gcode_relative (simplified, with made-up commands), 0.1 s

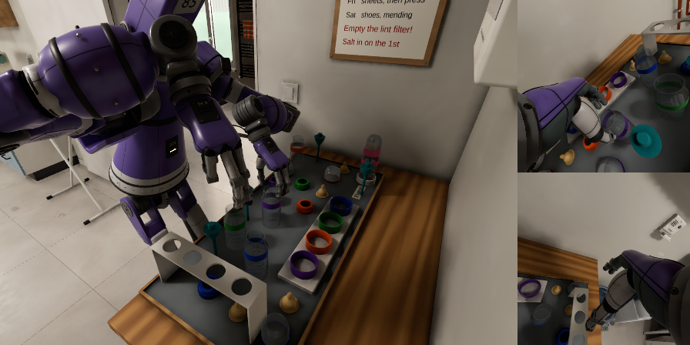R 477 -242 1224, 0 0 -100, 91 -42 0, 96, tips 15 -12 123, 24 105 124, 6 106 125, -10 40 66. L 408 27 1026, 0 0 -100, -97 26 0, 56, tips 15 -11 124, 24 -82 126, 7 -82 125, -10 -40 66. Base. Camera 733 -527 1477, -47 71 -53, 84 54 -2

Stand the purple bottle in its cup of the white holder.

T2 G91 G1 X0.5 Y-0.8 Z-0.6 A0.0 B0.0 C0.0 S38.2
T2 M100 (thumb) 0.1 -5.8 0.0
T2 M100 (index) 0.0 5.5 0.0
T2 M100 (middle) 0.0 5.9 0.0
